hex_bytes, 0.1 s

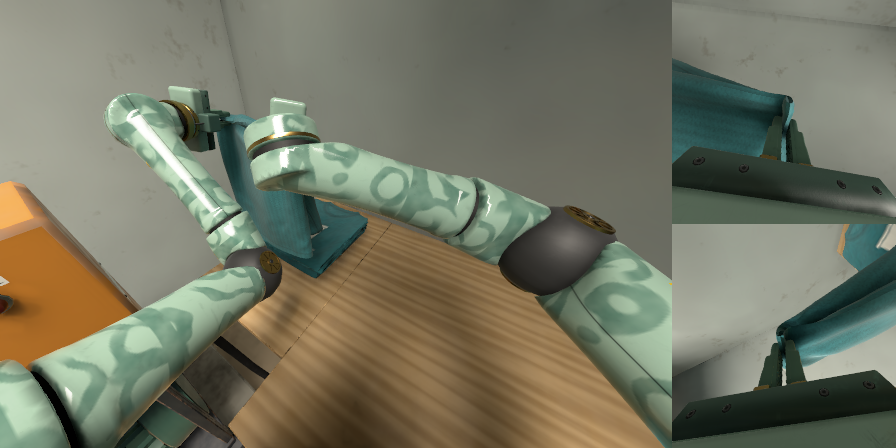R -93 127 435, -19 17 97, -15 97 -20, 7. L -265 129 570, 18 18 97, 11 -98 16, 8. Base. Head 14 38. Camera 588, 0 62 79, 100 0 0

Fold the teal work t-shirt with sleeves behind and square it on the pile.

800800800800800800F09800800800800800800F10800800800800800
